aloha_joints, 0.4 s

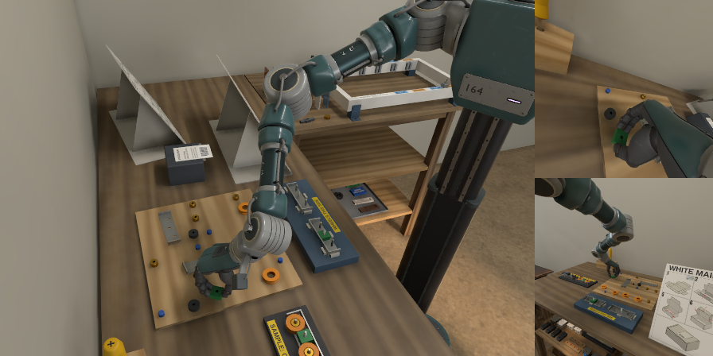R joints 62 34 -95 65 39 -74 116, 616 -282 42, -1 0 -100, 40 -92 -1, 22, tips 14 28 124, 24 63 126, 6 65 125, -10 41 61, -21 40 55. Torso joints 883. Base. Camera 968 118 754, -63 -49 -60, -64 77 4
[1.087, 0.589, -1.665, 1.130, 0.681, -1.299, 2.031, 0.22, 0.014, 0.028, 0.124, 0.024, 0.063, 0.126, 0.006, 0.065, 0.125, -0.010, 0.041, 0.061, -0.021, 0.040, 0.055, 0.883, 0.000, 0.000, 0.000]

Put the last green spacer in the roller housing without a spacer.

[1.127, 0.840, -1.704, 1.578, 0.629, -1.399, 2.099, 0.07, 0.016, 0.040, 0.122, 0.023, 0.057, 0.124, 0.006, 0.060, 0.123, -0.010, 0.041, 0.057, -0.021, 0.041, 0.053, 0.883, 0.000, 0.000, 0.000]
